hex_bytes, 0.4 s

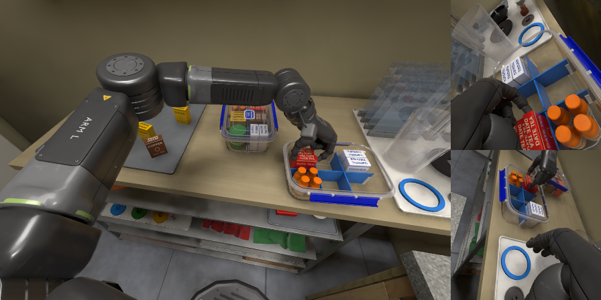R 592 315 162, -1 100 0, -83 -1 56, 96, tips 15 -12 123, 21 106 124, 4 106 125, -13 107 122, -28 104 102. L 225 399 338, -3 100 0, -100 -3 -1, 38, tips 15 -4 124, 21 -71 125, 6 -43 74, -10 -40 66, -22 -39 60. Base. Head 19 43. Camera 1337, -2 74 68, 100 3 0

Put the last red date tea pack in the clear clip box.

8008008008008008000008008008008008008008008008008008008008008008008057FC83F800800800C3B800800800800800800800800800800800800800800800800800800800800
